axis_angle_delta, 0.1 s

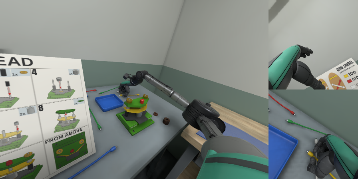R 668 -398 5, 0 14 -99, 100 2 0, 6, tips 18 32 105, 18 61 107, 7 43 74, -10 40 66, -21 39 59. L 475 236 453, 76 1 -66, -66 0 -76, 96, tips 15 12 123, 21 -106 124, 4 -106 125, -13 -107 122, -28 -104 102. Base. Head -40 12. Camera 211 -60 330, 65 -63 -42, -62 -76 19

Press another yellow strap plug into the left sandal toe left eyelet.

right position: 0.0 0.0 0.0; rotation: 0.62 0.51 0.60 0.1; gripper: 0.8; thumb: 0.0 -0.1 0.2; index: 0.0 0.3 0.1; middle: 0.0 0.0 0.1; ring: 0.0 0.0 0.1; little: 0.0 0.0 0.1
left position: 0.0 0.0 0.0; rotation: -0.73 -0.03 -0.68 0.1
head: 0.1 0.0
